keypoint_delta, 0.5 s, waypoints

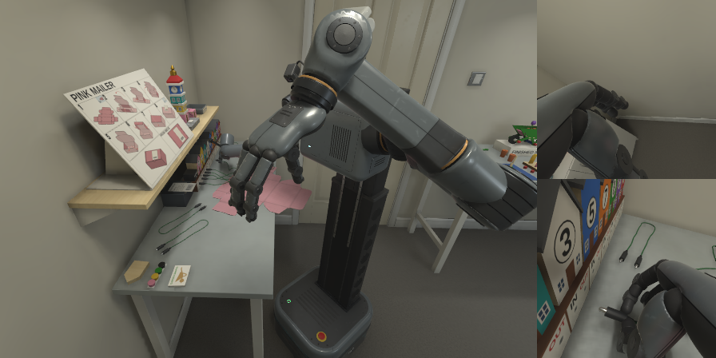R -291 715 1415, -39 92 3, 22 6 97, 0, tips 15 34 108, 25 54 109, 6 45 63, -14 43 56. L 3 220 342, 0 100 0, 79 0 61, 96, tips 17 13 122, 29 -106 123, 6 -107 125, -18 -107 121. Base. Camera 743, 0 51 86, 100 0 0

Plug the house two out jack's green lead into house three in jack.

R501500499499500495500500504t503506497i500495497m500499500r500499501 L500500500 B500500500
